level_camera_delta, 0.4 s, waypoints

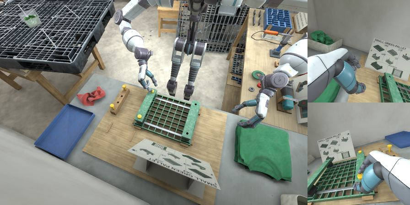R -44 813 638, 60 66 -45, -60 0 -80, 21, tips 21 29 154, 22 87 156, 8 55 93. L 437 734 349, -70 71 -7, -10 -1 99, 60, tips 21 -18 153, 30 -98 155, 6 -99 155. Base. Camera 1726, -4 85 53, 100 5 0

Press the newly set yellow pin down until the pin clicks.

R490512484502500499501t500500500i500500500m500500499 L500500499500500500501t500500500i500501500m500500500 B500500500
